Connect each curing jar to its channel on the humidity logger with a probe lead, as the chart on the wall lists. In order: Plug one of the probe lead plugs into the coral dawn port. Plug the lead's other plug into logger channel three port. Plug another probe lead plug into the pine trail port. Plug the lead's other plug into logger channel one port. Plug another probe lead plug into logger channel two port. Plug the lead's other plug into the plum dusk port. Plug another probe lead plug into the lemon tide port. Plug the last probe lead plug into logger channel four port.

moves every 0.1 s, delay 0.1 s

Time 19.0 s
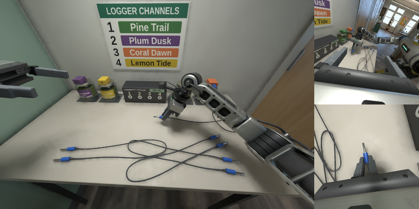C539 R506594341456590506515500599013e578570289 L436531310597519513516489402110e390579260

R490497509500520500500
R490497509500519500500
R490498509500519500500e488503502
R491498508501520500500e487504502
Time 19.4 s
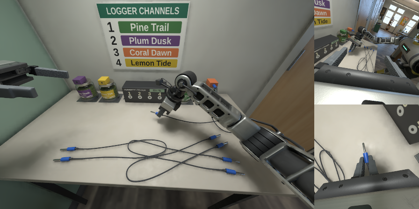C539 R502592344460590518543501590013e574571291 L436531310597519513516489402110e390579260

R491498508500520500500
R490497508500519500500
R491497508500519500500
R491498508500520500500
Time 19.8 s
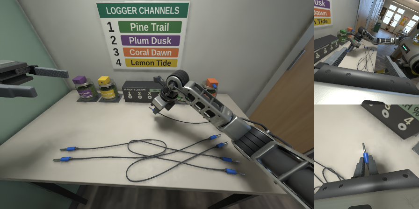C539 R498591348467590529567501574013e568571292 L436531310597519513516489402110e390579260

R491498508500520500500
R491497508500519499500
R491497508500519499500
R491497508501519500500e484490506
